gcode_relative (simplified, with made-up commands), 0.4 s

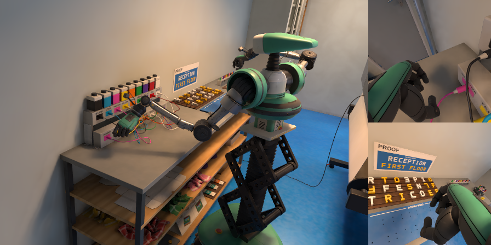R 494 -339 322, 24 11 -97, 90 -41 17, 13, tips 17 27 106, 17 66 108, 7 44 74, -10 40 66, -21 39 60. L 424 660 87, 30 13 -94, 35 -94 -2, 17, tips 17 -24 106, 17 -69 107, 6 -44 74, -10 -40 66, -22 -39 59. Base. Camera -738 1389 756, 64 -66 -39, -68 -72 9

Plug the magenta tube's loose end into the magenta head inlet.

T1 G91 G1 X0.0 Y0.0 Z0.0 A0.0 B0.0 C0.0 S13.2
T2 G91 G1 X-67.9 Y3.2 Z54.8 A0.0 B0.0 C0.0 S17.4
